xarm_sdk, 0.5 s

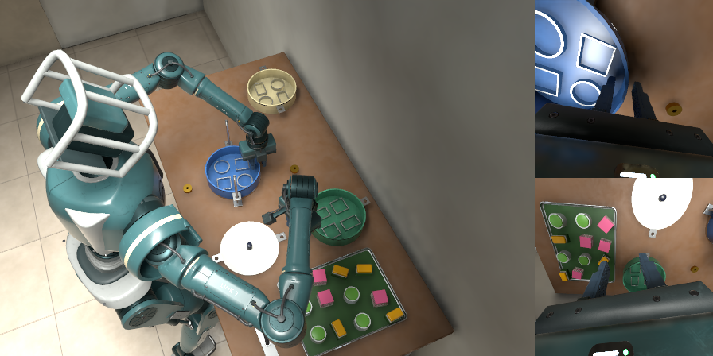R 364 -320 246, -1 0 -100, 0 100 0, 48. L 492 22 37, -1 0 -100, 94 -34 -1, 28. Base. Camera -53 -742 1435, 32 42 -85, 78 -62 -1
right.set_servo_cartesian([364.0, -320.4, 245.9, 180.0, -0.4, 180.0])
right.set_gripper_position(372)
left.set_servo_cartesian([492.2, 22.3, 37.4, -179.6, 0.0, 70.0])
left.set_gripper_position(217)
base.move(0.0, 0.0, 0.0)

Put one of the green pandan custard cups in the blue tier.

right.set_servo_cartesian([353.9, -339.3, 218.8, 180.0, -0.4, 172.4])
right.set_gripper_position(419)
left.set_servo_cartesian([492.5, 22.0, 75.3, -179.6, 0.0, 70.0])
